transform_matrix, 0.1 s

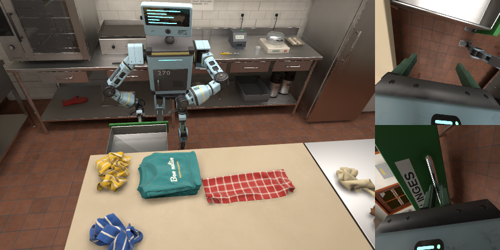R 225 -270 716, 91 1 -41, -41 0 -91, 12. L 454 55 904, 1 0 -100, -100 1 -1, 97. Base. Camera 1674 -68 2004, -74 10 -67, 11 99 3
right matrix: 0.010 -0.405 0.914 0.225 -1.000 0.004 0.013 -0.270 -0.009 -0.914 -0.405 0.716; gripper: 0.012
left matrix: -0.006 -1.000 0.009 0.454 -1.000 0.006 -0.004 0.055 0.004 -0.009 -1.000 0.904; gripper: 0.097
base: 0.000 0.000 0.000

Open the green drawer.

right matrix: 0.004 -0.411 0.912 0.223 -1.000 0.025 0.015 -0.269 -0.029 -0.911 -0.410 0.716; gripper: 0.000
